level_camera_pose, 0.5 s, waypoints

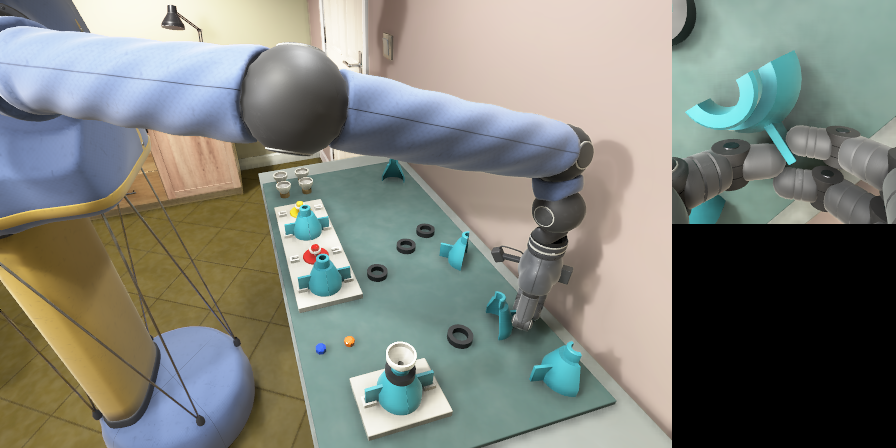R 345 629 532, 1 100 1, 55 -1 83, 0, tips 0 -11 158, 15 11 161, -15 4 156. Base. Camera 668, -3 58 82, 100 6 0
R586657383501600501555499583000t500500500i500500500m500500500 B500500500

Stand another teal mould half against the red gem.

R581645386500600501555499584000t500509494i500490495m500499499
